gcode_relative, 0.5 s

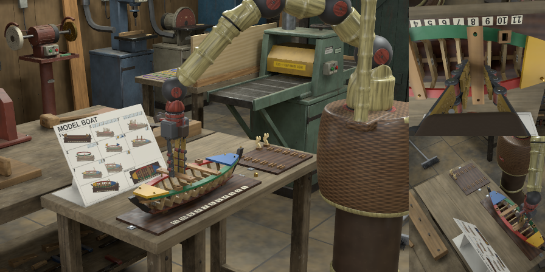R 459 556 127, 1 0 -100, -2 100 0, 25. Camera -837 1945 828, 62 -73 -29, -77 -64 0

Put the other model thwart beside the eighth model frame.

G91 G1 X-1.3 Y-0.3 Z-9.7 A-0.3 B0.4 C0.0 S16.1
